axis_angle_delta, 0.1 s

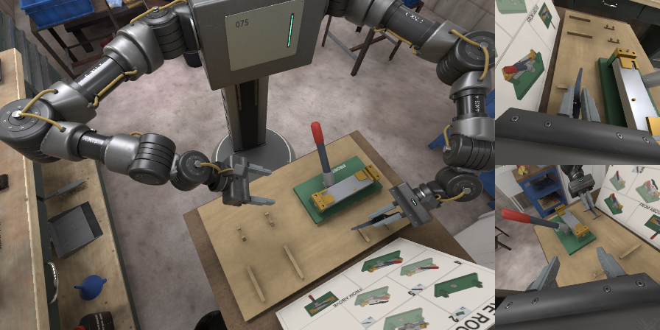R 505 -126 170, 21 79 -57, 97 -26 0, 70. L 659 142 62, 2 -80 -60, -100 -2 0, 14. Camera 719 -231 752, -45 12 -89, 32 95 -4

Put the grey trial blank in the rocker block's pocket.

right position: -0.1 0.0 0.0; rotation: -0.87 -0.48 -0.10 0.1
left position: -4.1 -1.3 2.7; rotation: -0.65 -0.05 -0.76 0.2; gripper: 1.0
